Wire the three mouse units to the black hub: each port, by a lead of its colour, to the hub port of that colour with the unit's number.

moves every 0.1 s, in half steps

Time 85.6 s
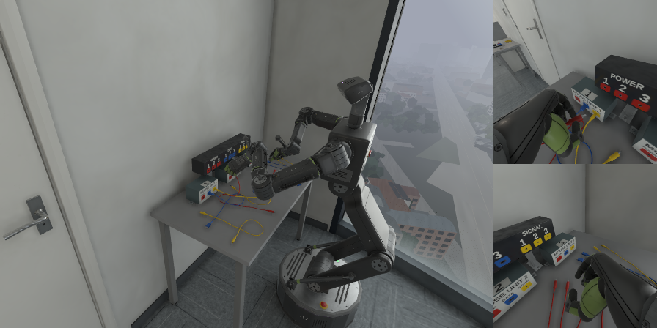C527 R543678612436576511516499599012t517528607i518566608m506544574r490540566l478539560e599613642 L485675554473589536580500560001t519466606i519443607m507456565r490458558l478459552e526644476

L471502512496464499500
L481500509498474498500e496496543
L494498503
hold
hold
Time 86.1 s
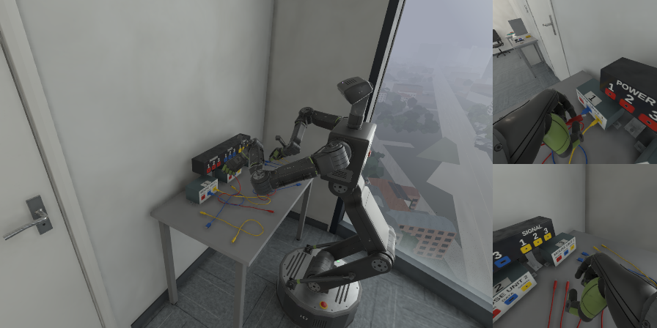C527 R543678612436576511516500599012t517528607i518566608m506544574r490540566l478539560e599613642 L482675555469590530570500571001t519466606i519443607m507456565r490458558l478459552e525644485

hold
hold
hold
L485502506498484500500
L468506515498470498500
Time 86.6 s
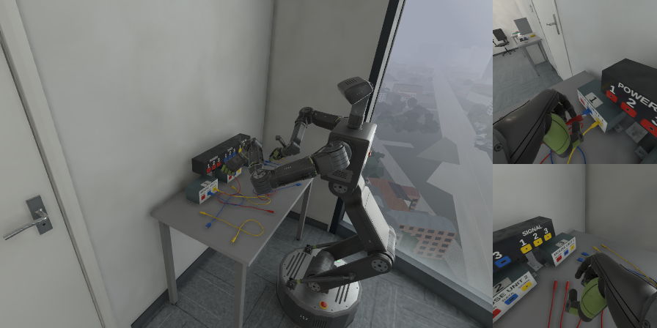C527 R543678612436576511516499599012t517528607i518566608m506544574r490540566l478539560e599613642 L479676556467590527564501577001t519466606i519443607m507456565r490458558l478459552e525644487

L455512524497468496500
L449516527498472498500
L453518525498482500500t501496499
L463518521500492500500t501495499i501505498m500500499r500499499
L474512516t501494498i501506497l500499499
